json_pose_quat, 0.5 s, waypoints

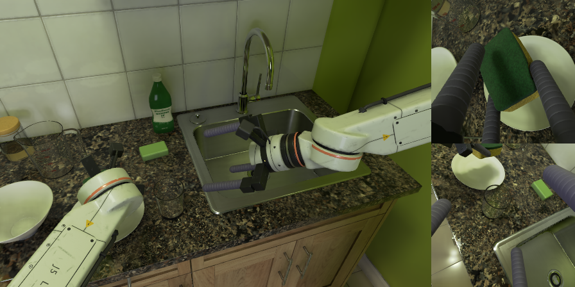R 577 194 1149, 55 68 -49, 59 11 80, 116. L 685 453 1049, 76 20 -62, 1 -96 -30, 62. Camera 146 339 1583, 73 -24 -64, -31 -95 0
{"right": {"position": [0.577, 0.194, 1.149], "rotation": [0.071, 0.443, 0.741, 0.499], "gripper": 0.116}, "left": {"position": [0.685, 0.453, 1.049], "rotation": [0.137, -0.897, 0.060, -0.415], "gripper": 0.062}}

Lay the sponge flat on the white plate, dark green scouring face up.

{"right": {"position": [0.619, 0.245, 1.070], "rotation": [0.152, 0.389, 0.791, 0.447]}, "left": {"position": [0.687, 0.464, 0.963], "rotation": [0.178, -0.854, 0.134, -0.470], "gripper": 0.061}}
